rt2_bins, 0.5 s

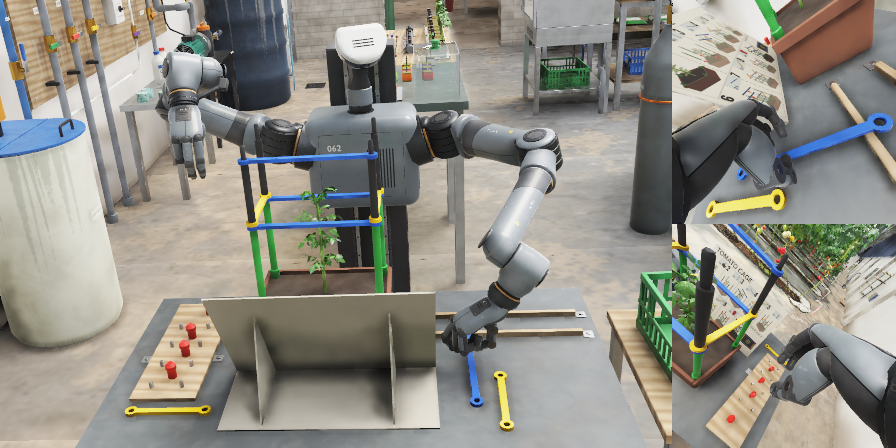R 437 -330 396, -1 0 -100, 99 16 -1, 30, tips 17 24 124, 26 70 124, 6 70 125, -13 40 67. L 624 233 40, -8 0 -100, -23 97 2, 14, tips 17 -25 108, 26 -67 109, 6 -44 74, -13 -40 66. Base. Camera 1913 137 910, -91 -11 -40, -9 99 -8

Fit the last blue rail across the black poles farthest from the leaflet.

0 128 128 128 128 128 128 176 128 128 128 128 128 128 128 128 128 128 128 128 128 128 115 128 128 127 217 128 128 128 128 128 128 128 128 128 128 128 128 128 128 128
